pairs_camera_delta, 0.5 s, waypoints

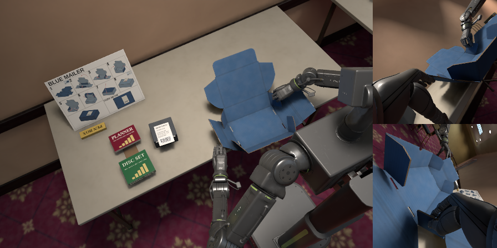R 465 -122 1499, -12 25 96, -87 43 -23, 0, tips 12 32 104, 17 41 104, 2 42 104, -11 43 102, -24 41 92. L 170 153 1373, 10 -16 98, 2 99 16, 81, tips 12 11 103, 17 -86 105, 4 -90 105, -11 -91 102, -23 -86 87. Base. Camera 2112, -9 -49 -87

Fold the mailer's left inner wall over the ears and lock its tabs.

R: position x=-8 y=+43 z=-3 rotation rx=+3.7 ry=+9.4 rz=+8.0 thumb thumb_x=+5 thumb_y=+32 thumb_z=-18 index index_x=-1 index_y=-16 index_z=-9 middle middle_x=+3 middle_y=-9 middle_z=-5 ring ring_x=+1 ring_y=-4 ring_z=-2 little little_x=+1 little_y=-1 little_z=+0 | L: position x=+0 y=+0 z=+0 thumb thumb_x=+0 thumb_y=+0 thumb_z=+0 index index_x=+0 index_y=-4 index_z=-2 middle middle_x=+0 middle_y=+0 middle_z=-1 ring ring_x=+0 ring_y=+0 ring_z=+0 little little_x=-1 little_y=-2 little_z=-2 | base forward=+0 left=+0 turn_left=+0.0
